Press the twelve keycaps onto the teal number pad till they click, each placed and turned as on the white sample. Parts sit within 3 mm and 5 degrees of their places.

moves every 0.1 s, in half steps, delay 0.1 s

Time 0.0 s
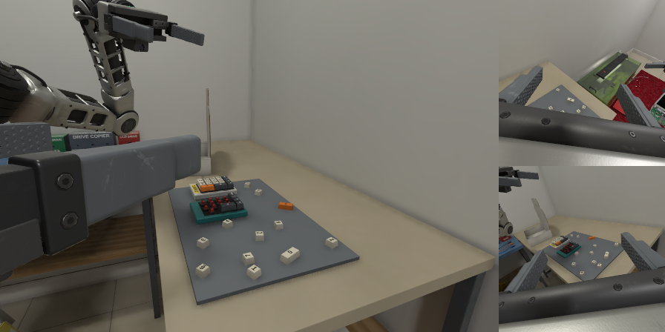C516 R478508289535507593594500465110e425568232 L471479368585529455451510414110e408520434

hold
L505518507502498507500
L514544520507496517500
L523576534509494529500
L531604546511492539500
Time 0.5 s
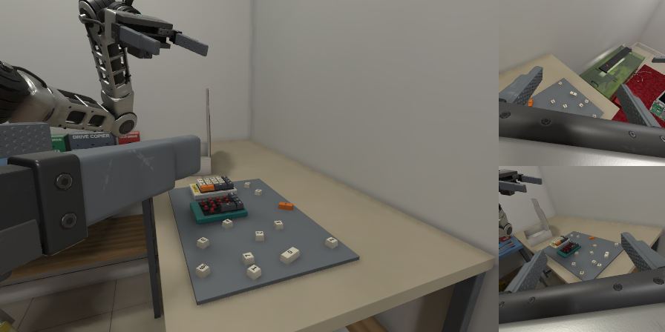C516 R478508289535507593594500465110e425568232 L473488372581541459452508413110e406521435

L534618555514492544500
L533620556516492546500
L530612553515490543500
L527602548515490540500
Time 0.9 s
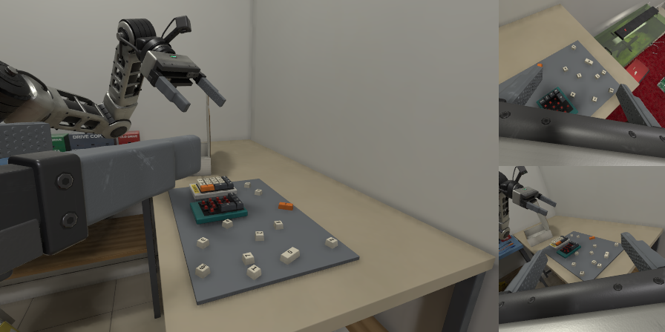C516 R478508289535507593594500465110e425568232 L481513383565569469456502410110e402522435

L521580537512494532500
L514556526507496522500
L508532515505498512500
hold
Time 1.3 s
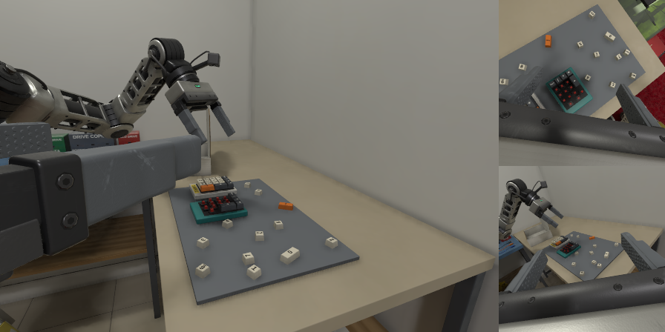C516 R478508289535507593594500465110e425568232 L484527390553582476458500409110e405523434

hold
L499498501500498500500
hold
L500502494500500500460
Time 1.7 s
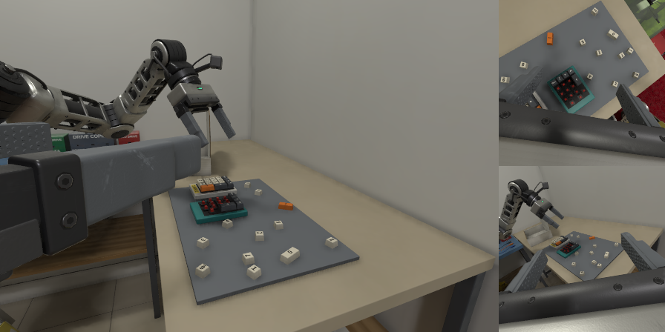C516 R478508289535507593594500465110e425568232 L484527390552582477459500409110e405522434

L500514470500504500460
L502528443500506500460
L502540413500508500460e545542470
L502548392500510503465e560548460
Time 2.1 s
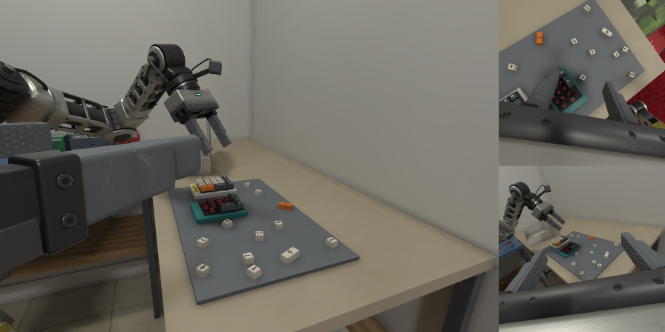C516 R478508289535507593594500465110e425568232 L484532379551582475456500410036e411528431

L502552384500512503500e564546452
L502554384501512501500
L500558385501512501500
L501562391500512500500
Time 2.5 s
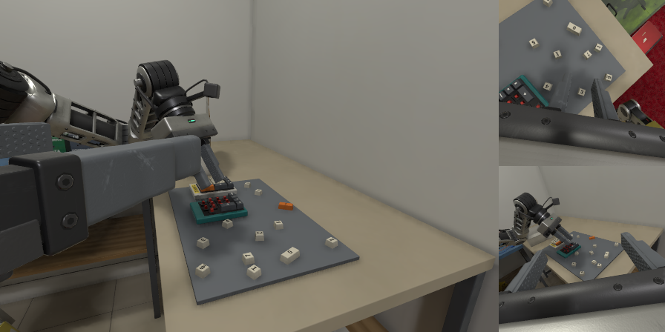C516 R478508289535507593594500465110e425568232 L485544353547583471448500415030e424537419

L500566406500510500500
L499568429499508501500
L499558459
L500542482500502500500
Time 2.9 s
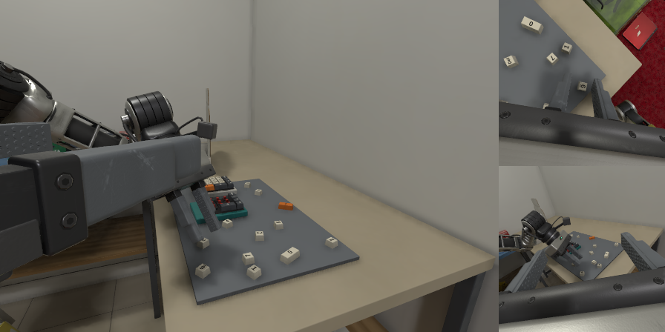C516 R478508289535507593594500465110e425568232 L484558338545583469443500418030e427545410

L500520494
hold
L500500500
hold
L500506500
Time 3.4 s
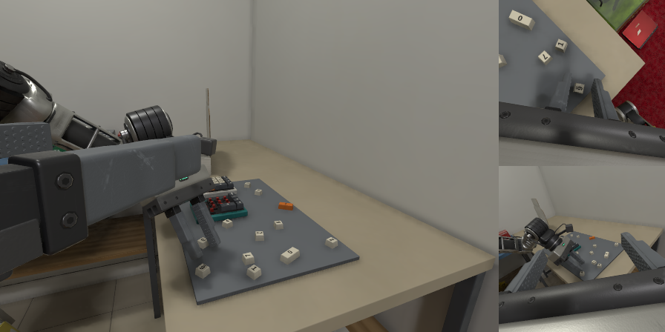C516 R478508289535507593594500465110e425568232 L485561337545583469443500418030e426547410

L497522500500502500500
L496536499
L497536500500502500500
L500526500
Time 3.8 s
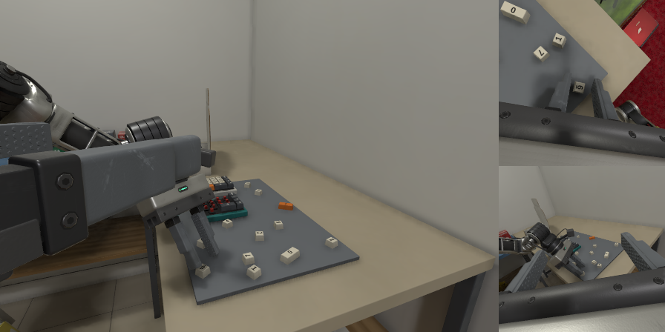C516 R478508289535507593594500465110e425568232 L484568337545584468442500419030e423548410

L500514500
L500504500
hold
hold
L500500500500500500482
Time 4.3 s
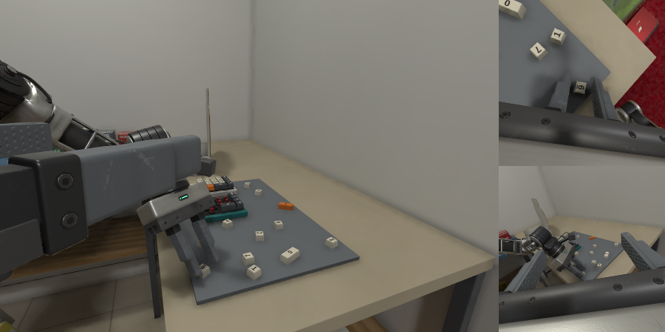C516 R478508289535507593594500465110e425568232 L484569337545583468442500419030e423549411

hold
hold
hold
L500494503500498500500
L501476511500486500500
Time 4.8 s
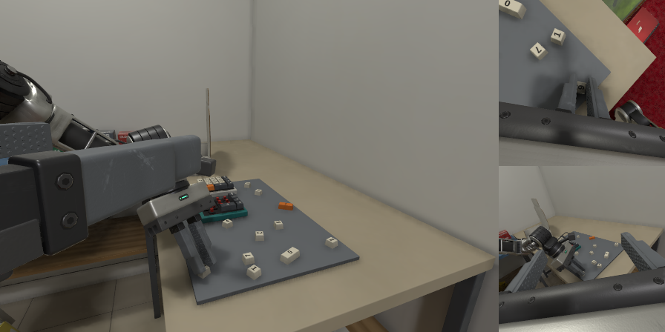C516 R478508289535507593594500465110e425568232 L484568337545583468442500419015e423549411

L502458525500468500500
L505458542500446500500
L506468556500428500500e519492493
L504478562500420500500e530470505
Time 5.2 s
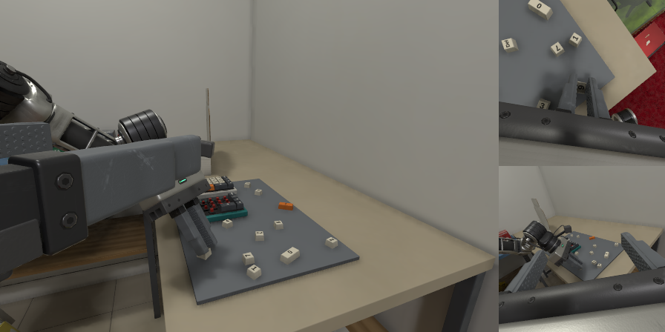C516 R478508289535507593594500465110e425568232 L485561344552584483469500405015e426548409

L504484562500420500500e538450515
L502488564500420500500e539440516
L501492565500418500500e540440509
L502494564500418500500e539442505
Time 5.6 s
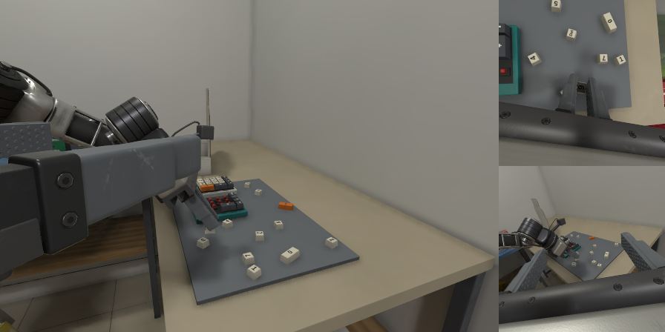C516 R478508289535507593594500465110e425568232 L485558357553583515528500404015e434536412

L501494562499420501500e537428506
L498496562499420501500e533408514
L498498562500420500500e529406510
L498498562500420500500e521420503
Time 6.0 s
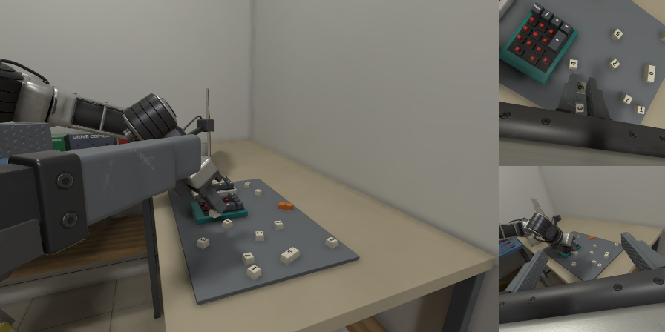C516 R478508289535507593594500465110e425568232 L485557371535584543578500437015e441518414

L498498560500418500500e514436502
L496500558500418500500e511452496
L496504555500422500500e504462501
L497506551499428499500e503476500
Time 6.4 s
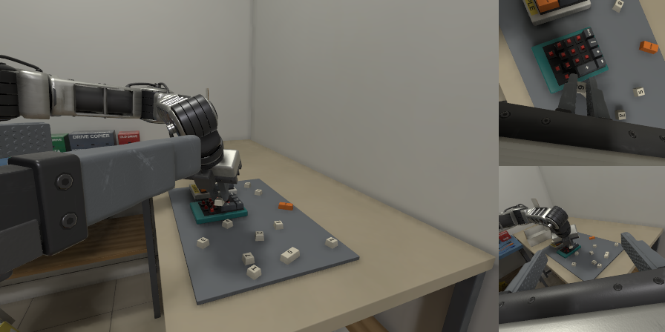C516 R478508289535507593594500465110e425568232 L485557384504583555600500493015e443507414

L498508544500438500500e499488501
Re501500499 L498512533500454500500e500488500
L498516520500472500500e503484500
Re507504498 L501508508500486500500e500494500
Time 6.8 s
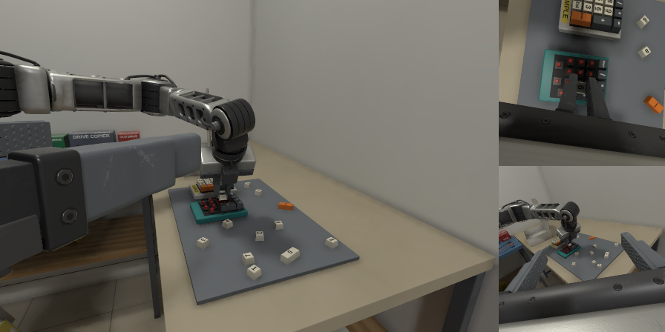C516 R478508289535507593594500465110e426568232 L484559393481584552594500534015e444504414

Le501498499
hold
hold
L497506500500504500493
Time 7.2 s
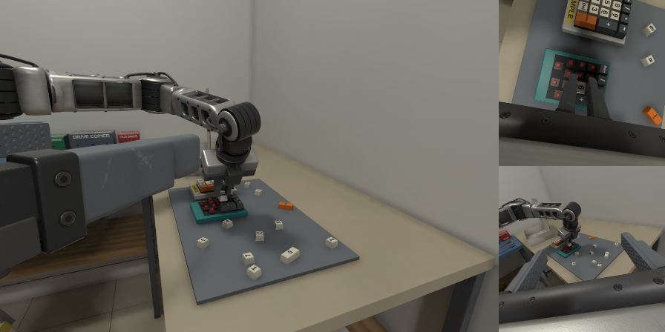C516 R478508289535507593594500465110e425568232 L485560393479584551593500537015e444503414

L493512499500504500493e496498504
L494518500500502500493e499494501
L500520500e501494499
L499522499e501498499
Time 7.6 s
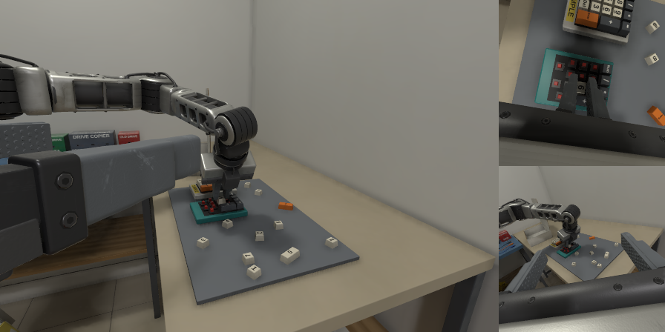C516 R478508289535507593594500465110e425567232 L484562393480583551593500535014e444503414

L496524499e501500499
L494532498e501502499
L491540498e500504500
L493536499e499506501
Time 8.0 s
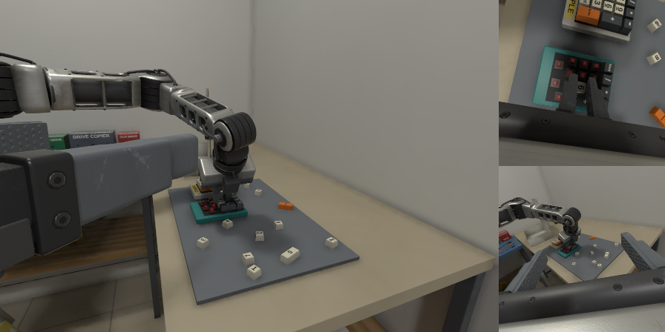C516 R478508289535507593594500465110e425568232 L484564393482583553593498536015e444501413

L493528499
L497514500
L499504501e500492500
L500500500e500490500
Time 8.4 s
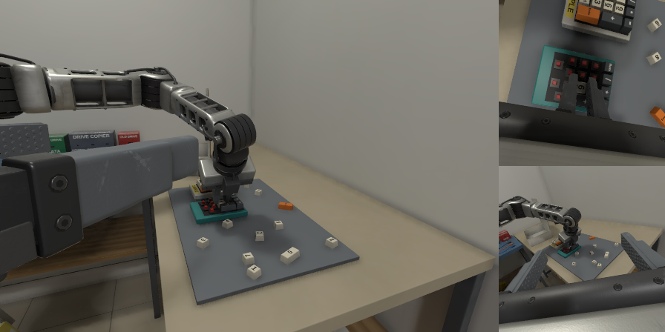C516 R478508289535507593594500465110e425568232 L484564393481583552593499536015e444500413

Le500496500
hold
hold
L500500500500500500516
hold
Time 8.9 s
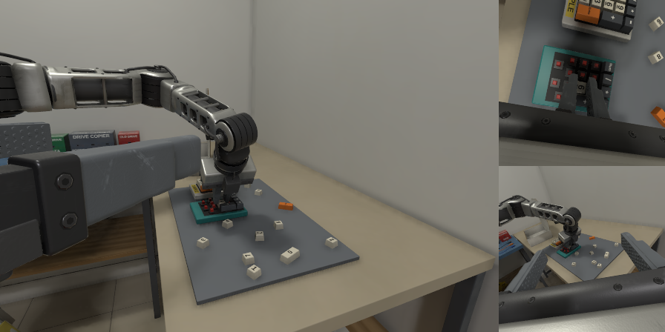C516 R478508289535507593594500465110e425567232 L484564393480583552593500536017e444499413

hold
hold
L500498497500502500500
L507484480500512500500e509474487
L519472458500526500500e520462472
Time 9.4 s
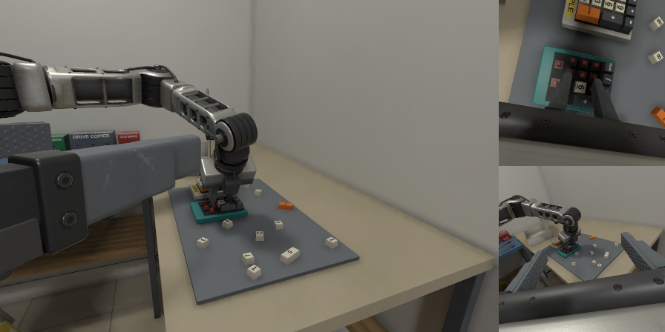C516 R478508289535507593594500465110e425568232 L484563392482583552595500532031e445497412

L531474426500546500500e530472457
L541482397501564501500e539482441
L547492384503572500500e544488427
L548500380503572500500
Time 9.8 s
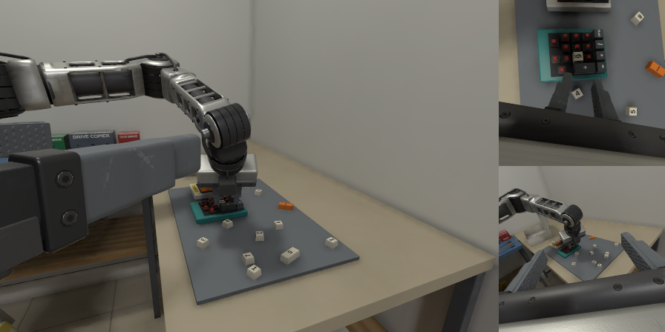C516 R478508289535507593594500465110e425568232 L491559375502583556600500496031e453492400

L547508381501572499500
L544514384501572499500
L541526397501564499500
L534536413500552500500
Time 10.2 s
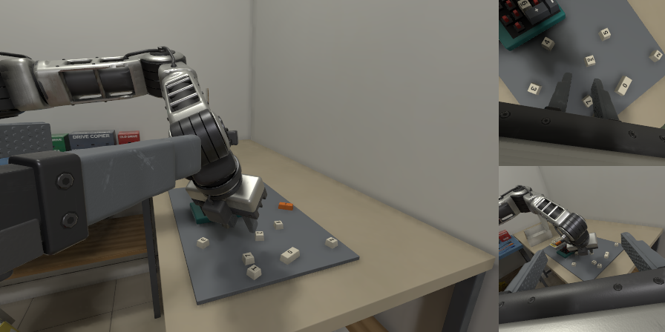C516 R478508289535507593594500465110e425568232 L501561349531582548584501446031e459493385

L522540445499534499500
L510534474499516499500
L502522494
hold
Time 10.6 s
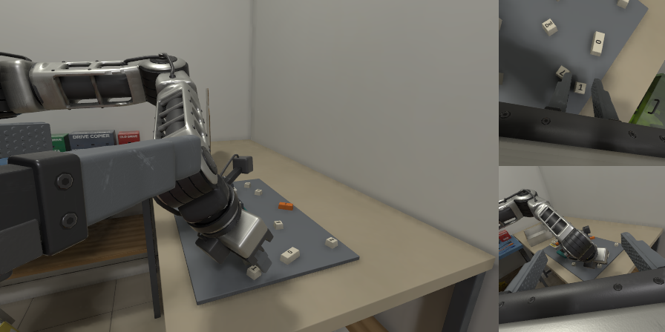C516 R478508289535507593594500465110e425568232 L505568339541582541570500429031e461497380

hold
hold
L500500500500500500482
hold
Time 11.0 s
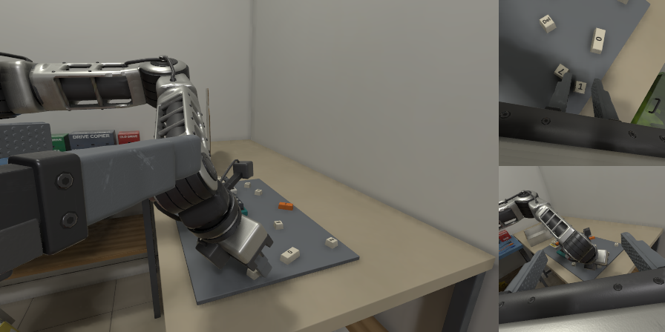C516 R478508289535507593594500465110e425568232 L505569339541582541571500429029e461497380

hold
hold
L500496503
L496478510500502500500
L490458523500506500500
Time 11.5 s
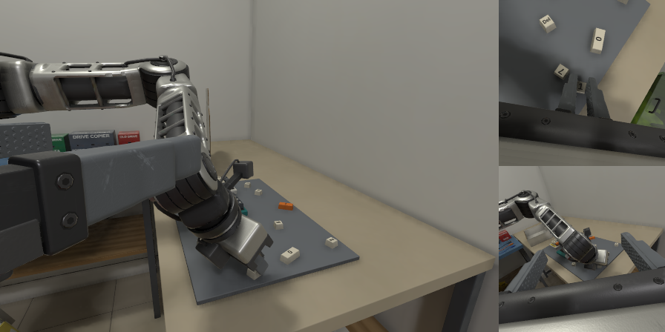C516 R478508289535507593594500465110e425568232 L504567340541582540570500429015e460496382

L476452557500510500500e474456568
L463458587500516500500
L455470602500520500500
L454480606500520500500
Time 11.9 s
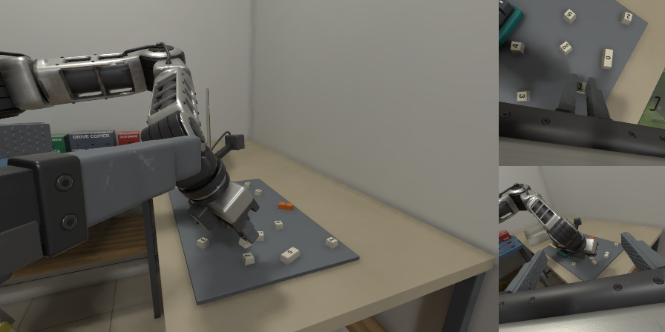C516 R478508289535507593594500465110e425568232 L497558356546582535561500421015e451488401

L453488608500520500500
L453494608500520500500e395498610
L453498608501520501500e380504602
L454500606501520501500e367518590
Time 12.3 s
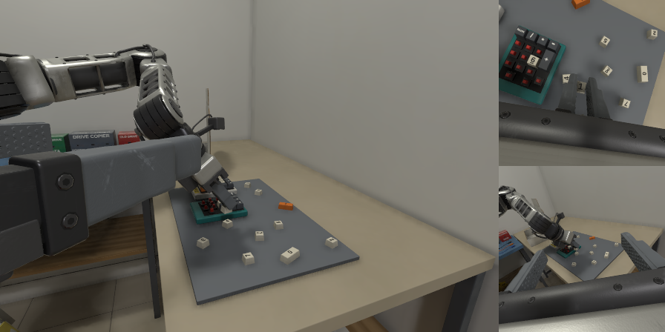C516 R478508289535507593594500465110e425567232 L487556379551582528548500412015e429488425

L458508596500518500500
L462512582500516500500e378544550
L474516560501510501500e413540529
L484518536501506501500
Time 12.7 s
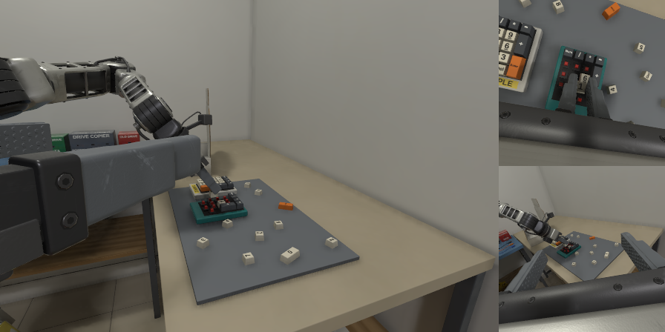C516 R478508289535507593594500465110e425568232 L480558396553582522538500408015e404496437

L494512516
hold
hold
L499504501500498500493
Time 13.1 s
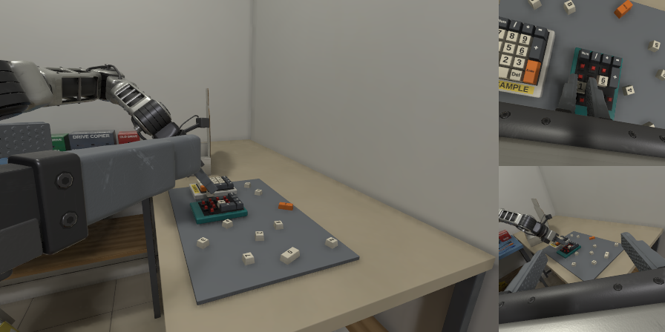C516 R478508289535507593594500465110e425568232 L479560399553582521536500407015e401497438

L499508501500498500493
L499514501500500500493
L500520500
L497524500
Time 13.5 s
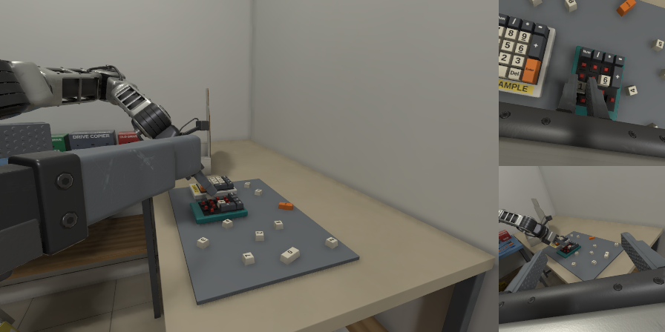C516 R478508289535507593594500465110e425568232 L479563399553582521537500407014e402498438

L496524499
L494530498
L491538498
L493534499
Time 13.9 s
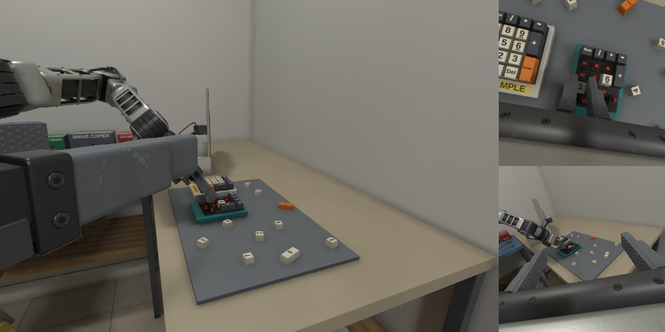C516 R478508289535507593594500465110e425568232 L478564399556579523537500407015e402499438

L494526500
L497512500
L500500500
L500498500
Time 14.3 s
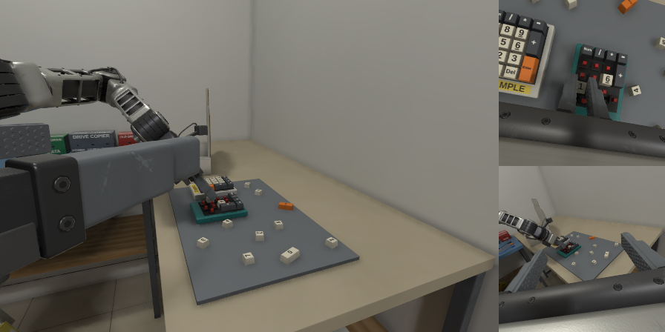C516 R478508289535507593594500465110e425568232 L479564399554581521537500407014e402499438

hold
hold
hold
L500498500500500500516
hold
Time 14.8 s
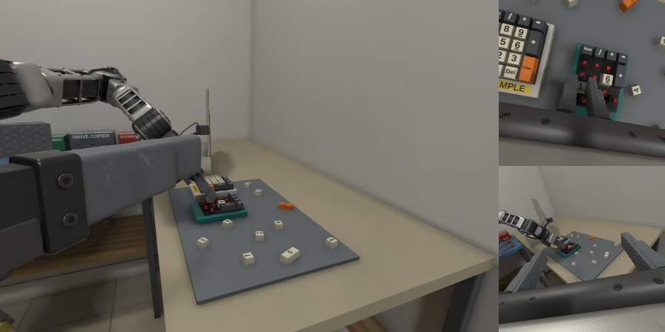C516 R478508289535507593594500465110e425568232 L479564399553582521537500407017e402498438

hold
hold
L507490493500502500500
L520472478500506500500
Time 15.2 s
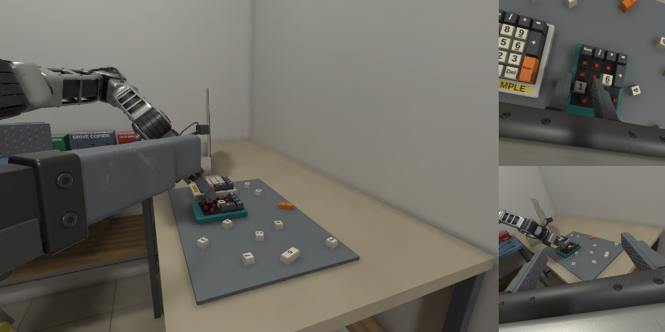C516 R478508289535507593594500465110e425568232 L479563399554582521536500407030e402498438

L544466453500512500500
L569476425500520500500
L584492406500526500500
L586506400500528500500
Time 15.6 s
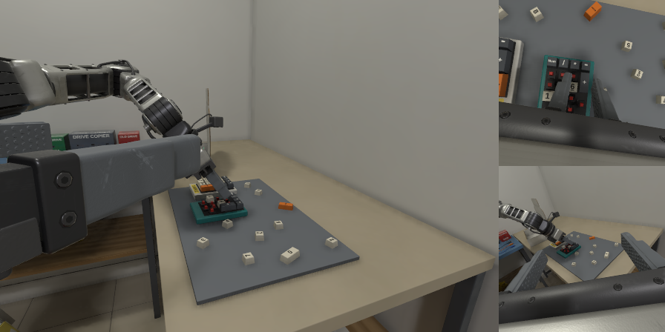C516 R478508289535507593594500465110e425568232 L492558384556582513523500403030e419494432

L581520406500526500500
L571534416499522499500
L553544440499516499500
L528544469500510500500
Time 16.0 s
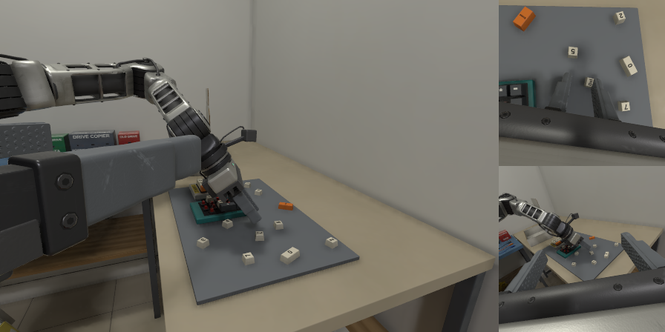C516 R478508289535507593594500465110e425568232 L508565365557582504507500400030e437496420

L509532490e515508486
Re500500500 L501516499e504502496
hold
hold
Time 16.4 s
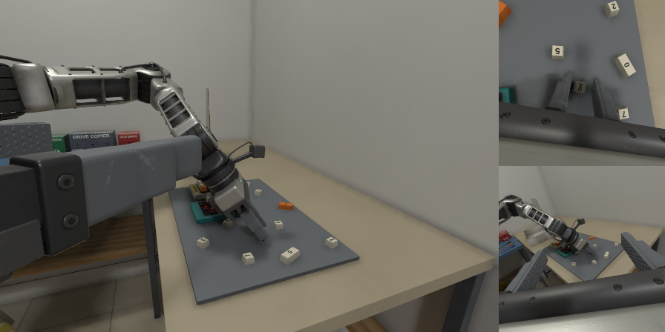C516 R478508289535507593594500465110e425568232 L508568365557582503505500400030e439497418

hold
hold
L500498500500500500482
hold
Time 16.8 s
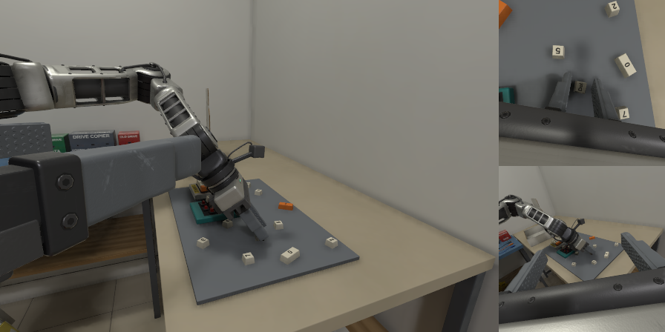C516 R478508289535507593594500465110e425568232 L508569365557582503505500400015e439497419

hold
hold
L499498501500502500500
L492478506500510500500
L481456512500522500500
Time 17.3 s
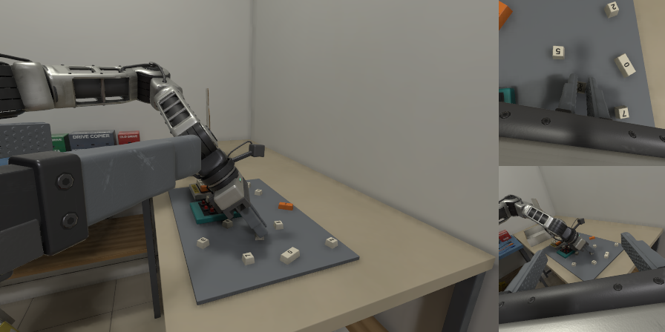C516 R478508289535507593594500465110e425568232 L508567365557582502502500400015e438496420

L462454525500544500500
L447464536500562500500
L443478537500564500500e401492554
L448486534500560500500e415498539
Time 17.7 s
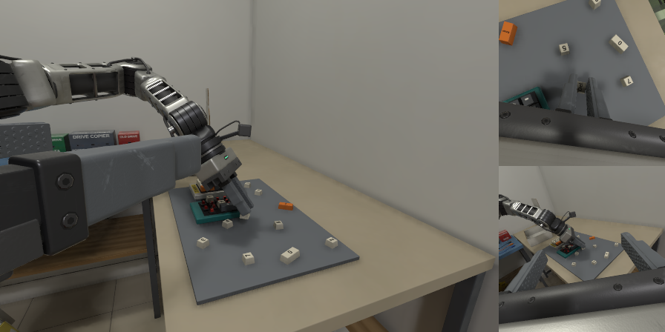C516 R478508289535507593594500465110e425568232 L498559372554582480464500407015e419493432

L451492531500558500500
L450496533500558500500
L450498533500558500500
L450500533500560500500
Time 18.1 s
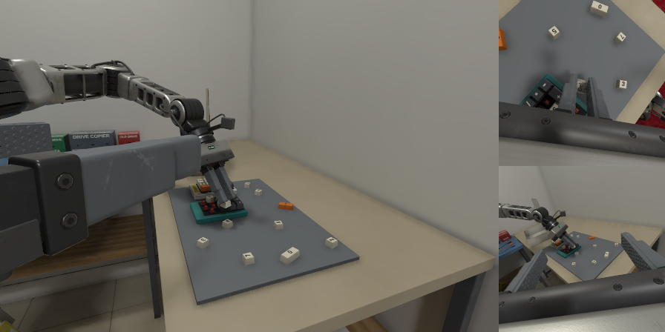C516 R478508289535507593594500465110e425567232 L487557379540582459429500430015e404496437

L447502533500560500500
L454508528500552500500
L466514520500538500500
L482512511500522500500
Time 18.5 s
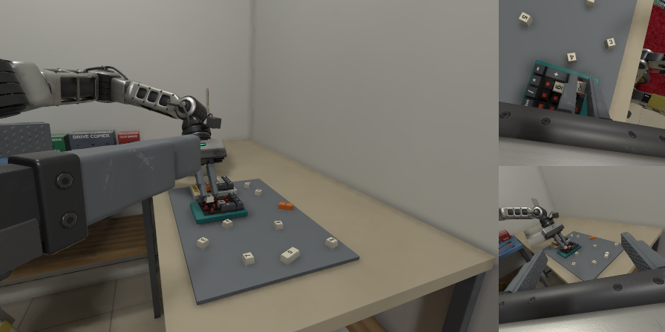C516 R478508289535507593594500465110e425567232 L477559385523582447408500460015e398499439

L493506505
hold
hold
L500506497500500500493
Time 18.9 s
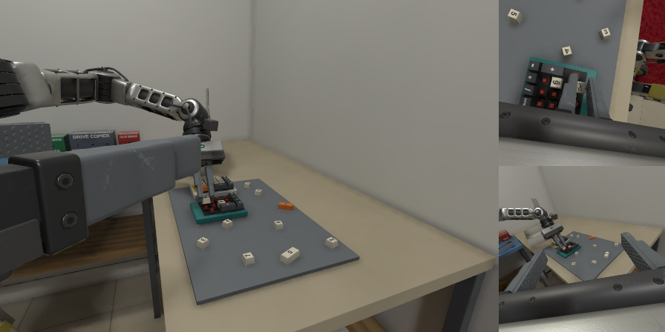C516 R478508289535507593594500465110e425567232 L477559386521582446407500463015e398499439

L500510497500502500493
L499516499500502500493
L500520500
L499522499
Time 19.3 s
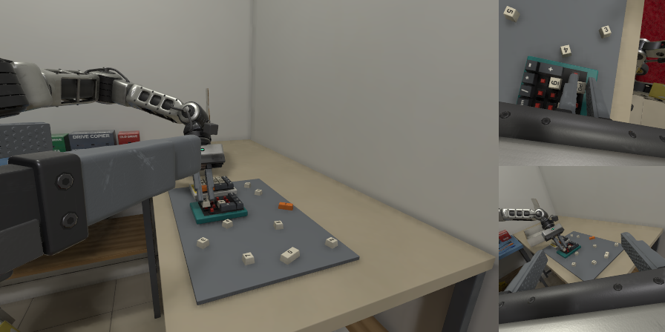C516 R478508289535507593594500465110e425567232 L476563386520582446407500464014e399499438

L497524500
L494530498
L491538498
L493536499502500504500
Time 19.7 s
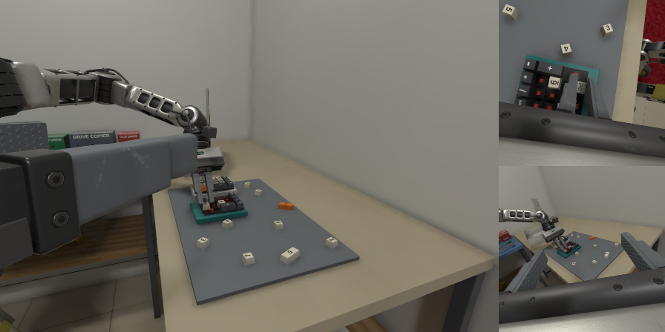C516 R478508289535507593594500465110e424567232 L477564386523580445407502464015e399500439

L494526498503500505500
L496512499
L500502500
L500498500
